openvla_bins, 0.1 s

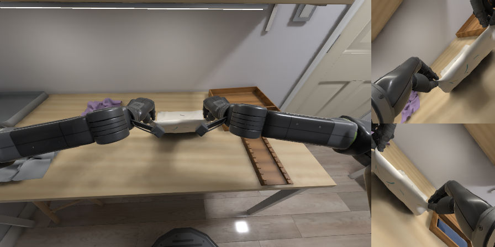R 87 -26 511, -3 36 93, -32 -89 33, 0, tips 15 40 125, 21 53 126, 4 49 127, -12 47 122, -28 49 110. L -134 -19 502, -3 36 93, -23 91 -36, 0, tips 14 -38 125, 23 -50 126, 3 -50 126, -12 -47 122, -28 -49 109. Base. Head -3 36. Camera 496, 1 -69 -72

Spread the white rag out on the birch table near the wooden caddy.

128 135 128 124 128 128 0 128 128 128 128 128 128 128 128 128 128 128 128 128 128 128 128 135 128 124 128 128 0 128 128 128 128 128 128 128 128 128 128 128 128 128 128 128 128 128 128 128 128
